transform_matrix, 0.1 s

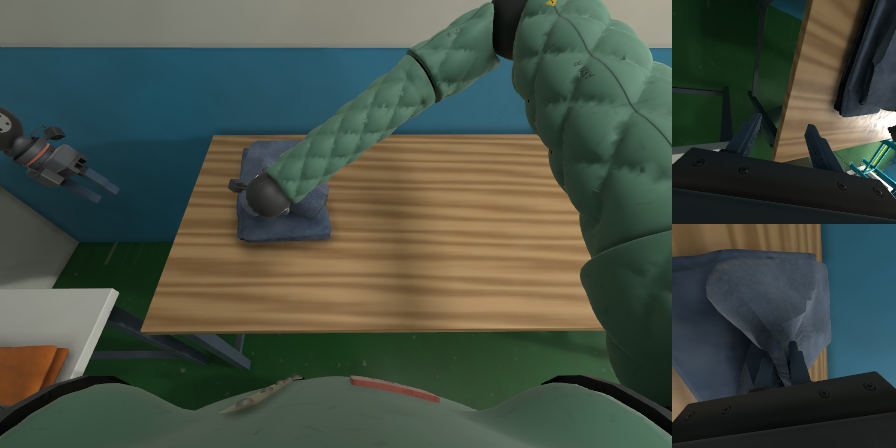R 650 151 933, 72 8 -69, 68 7 73, 14. L 593 570 972, 0 -43 -90, -1 -90 43, 61. Base. Head 0 54. Camera 135 8 1495, 58 0 -82, 0 -100 1
right matrix: -0.105 0.682 0.724 0.650 0.994 0.073 0.075 0.151 -0.001 0.728 -0.686 0.933; gripper: 0.014
left matrix: 1.000 -0.007 0.001 0.593 -0.006 -0.905 -0.426 0.570 0.004 0.426 -0.905 0.972; gripper: 0.061
base: 0.000 0.000 0.000
head: -0.001 0.949

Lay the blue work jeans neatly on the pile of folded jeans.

right matrix: -0.105 0.644 0.758 0.629 0.994 0.067 0.081 0.150 0.001 0.762 -0.647 0.917; gripper: 0.009
left matrix: 1.000 -0.007 0.001 0.593 -0.006 -0.905 -0.425 0.570 0.004 0.425 -0.905 0.972
head: 0.001 0.948
